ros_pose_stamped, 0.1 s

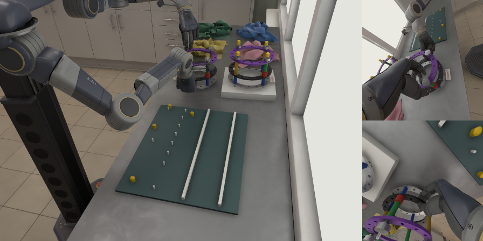R 495 211 52, 12 94 -31, -3 -31 -95, 0, tips 15 39 123, 23 54 125, 6 53 126, -10 43 56, -22 42 51. L 458 360 147, 0 0 -100, -35 94 0, 36, tips 15 -21 125, 24 -72 126, 6 -72 126, -10 -41 63, -21 -39 59. Base. Camera 548 -823 641, -9 78 -62, 100 8 -4
right_pose: {position: {x: 0.4952, y: 0.2112, z: 0.0524}, orientation: {x: -0.807, y: 0.049, z: -0.038, w: 0.587}}
right_gripper: {position: 0.0000}
right_thumb: {thumb_x: 0.0150, thumb_y: 0.0395, thumb_z: 0.1232}
right_index: {index_x: 0.0231, index_y: 0.0538, index_z: 0.1250}
right_middle: {middle_x: 0.0060, middle_y: 0.0527, middle_z: 0.1259}
right_ring: {ring_x: -0.0100, ring_y: 0.0435, ring_z: 0.0556}
right_little: {little_x: -0.0220, little_y: 0.0417, little_z: 0.0506}
left_pose: {position: {x: 0.4583, y: 0.3597, z: 0.1475}, orientation: {x: -0.176, y: 0.984, z: 0.001, w: 0.000}}
left_gripper: {position: 0.0358}
left_thumb: {thumb_x: 0.0153, thumb_y: -0.0213, thumb_z: 0.1248}
left_index: {index_x: 0.0235, index_y: -0.0722, index_z: 0.1260}
left_middle: {middle_x: 0.0061, middle_y: -0.0720, middle_z: 0.1256}
left_ring: {ring_x: -0.0095, ring_y: -0.0412, ring_z: 0.0627}
left_little: {little_x: -0.0211, little_y: -0.0392, little_z: 0.0585}
base: {forward: 0.0000, left: 0.0000, turn_left: 0.000}

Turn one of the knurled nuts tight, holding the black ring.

right_pose: {position: {x: 0.4950, y: 0.2112, z: 0.0524}, orientation: {x: -0.808, y: 0.049, z: -0.036, w: 0.586}}
right_thumb: {thumb_x: 0.0169, thumb_y: 0.0651, thumb_z: 0.1120}
right_index: {index_x: 0.0217, index_y: 0.0446, index_z: 0.1210}
right_middle: {middle_x: 0.0040, middle_y: 0.0281, middle_z: 0.1073}
right_ring: {ring_x: -0.0103, ring_y: 0.0429, ring_z: 0.0558}
right_little: {little_x: -0.0217, little_y: 0.0416, little_z: 0.0505}
left_pose: {position: {x: 0.4583, y: 0.3591, z: 0.1473}, orientation: {x: -0.389, y: 0.921, z: 0.000, w: 0.001}}
left_gripper: {position: 0.0359}
left_thumb: {thumb_x: 0.0154, thumb_y: -0.0209, thumb_z: 0.1248}
left_index: {index_x: 0.0239, index_y: -0.0731, index_z: 0.1260}
left_middle: {middle_x: 0.0060, middle_y: -0.0721, middle_z: 0.1255}
left_ring: {ring_x: -0.0101, ring_y: -0.0412, ring_z: 0.0646}
left_little: {little_x: -0.0210, little_y: -0.0392, little_z: 0.0589}
